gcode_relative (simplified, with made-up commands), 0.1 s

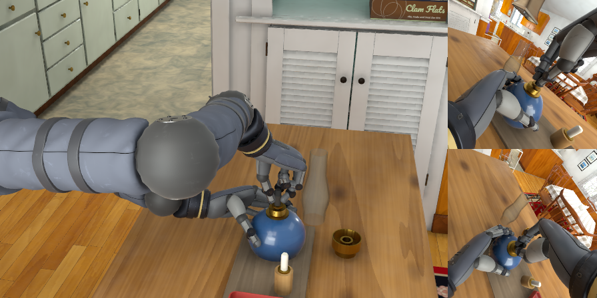R 566 -334 126, 0 0 -100, 97 -23 0, 3, tips 15 35 124, 24 50 126, 6 56 125, -10 40 64, -21 39 58. L 568 -329 58, 23 -91 -35, -97 -20 -13, 96, tips 16 16 122, 22 -95 126, 6 -102 125, -12 -101 121, -27 -92 108. Base. Camera -109 -1003 719, 56 69 -46, 77 -63 0

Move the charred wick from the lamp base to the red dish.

T1 G91 G1 X-0.6 Y-0.7 Z14.4 A0.0 B0.0 C0.0 S0.0
T1 M100 (middle) 0.3 -1.0 -0.2
T1 M100 (ring) 0.0 0.0 -1.2
T1 M100 (little) 0.3 -0.4 -0.9
T2 G91 G1 X0.0 Y0.0 Z0.0 A0.0 B0.0 C0.0 S84.6
